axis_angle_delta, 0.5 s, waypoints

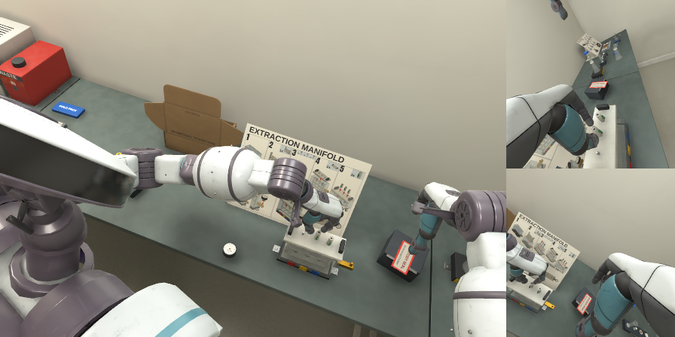R 636 -404 417, 0 0 -100, 95 31 0, 59, tips 22 3 153, 21 113 155, 9 54 93. L 632 -210 198, 4 -4 -100, -75 66 -5, 7, tips 21 -39 153, 24 -78 154, 9 -54 88. Camera 39 -313 1063, 56 33 -76, 61 -78 11

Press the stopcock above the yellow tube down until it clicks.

right position: 0.0 0.0 0.0; gripper: 5.9; thumb: 0.0 0.0 0.0; index: 0.0 0.0 0.0; middle: 0.0 0.0 0.0
left position: -1.1 1.0 0.3; rotation: 0.93 0.38 0.03 0.7; gripper: 0.8; thumb: 0.0 0.0 0.0; index: 0.0 0.0 0.0; middle: 0.0 0.0 0.5
